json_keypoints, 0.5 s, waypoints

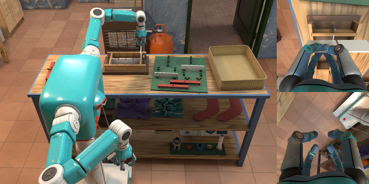R 300 -402 212, 0 0 -100, 0 100 0, 34, tips 0 -24 123, 24 0 123, 0 24 123, -24 0 123. L 336 649 173, -1 2 -100, 70 -71 -2, 3, tips 0 7 122, 7 0 123, 0 -9 122, -9 0 122. Base. Camera 432 -1112 1240, -6 75 -65, 100 4 -4
{"right": {"points": [299.9, -401.8, 331.9, 299.8, -429.0, 211.9, 299.9, -374.6, 211.9], "thumb": [0.0, -23.7, 123.1], "index": [23.7, 0.0, 123.3], "middle": [0.0, 24.1, 123.4], "ring": [-24.0, 0.0, 123.0]}, "left": {"points": [337.0, 646.8, 293.0, 343.6, 641.3, 172.8, 327.7, 657.5, 173.3], "thumb": [0.0, 6.8, 122.1], "index": [7.0, 0.0, 122.6], "middle": [0.0, -9.3, 122.0], "ring": [-8.9, 0.0, 122.3]}, "base": [0.0, 0.0, 0.000]}

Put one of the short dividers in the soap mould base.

{"right": {"points": [298.4, -401.4, 332.7, 298.3, -428.7, 212.8, 298.4, -374.1, 212.7], "thumb": [0.0, -23.6, 123.1], "index": [23.6, 0.0, 123.3], "middle": [0.0, 24.5, 123.1], "ring": [-24.9, 0.0, 123.1]}, "left": {"points": [334.8, 646.9, 293.8, 340.7, 642.3, 173.6, 326.7, 656.6, 174.1], "thumb": [-1.0, -14.3, 107.0], "index": [-27.0, 0.0, 88.6], "middle": [-2.0, 22.7, 95.0], "ring": [23.9, 0.0, 93.1]}, "base": [-94.3, 0.0, 0.000]}
